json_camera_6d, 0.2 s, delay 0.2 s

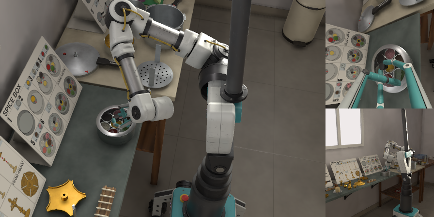R -184 26 1789, -60 9 79, 47 84 26, 47, tips 0 53 155, 16 9 201, -14 11 202. Camera 1479, 8 -65 -76
{"arm": {"position": [-0.184, 0.026, 1.789], "rotation": [0.647, -0.530, 0.548, 0.470, 0.843, 0.261], "gripper": 0.047, "thumb": [0.000, 0.053, 0.155], "index": [0.016, 0.009, 0.201], "middle": [-0.014, 0.011, 0.202]}}

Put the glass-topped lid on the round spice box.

{"arm": {"position": [-0.185, 0.032, 1.797], "rotation": [0.641, -0.496, 0.586, 0.443, 0.862, 0.246], "gripper": 0.032, "thumb": [0.000, 0.054, 0.154], "index": [0.001, 0.006, 0.197], "middle": [0.000, 0.007, 0.197]}}
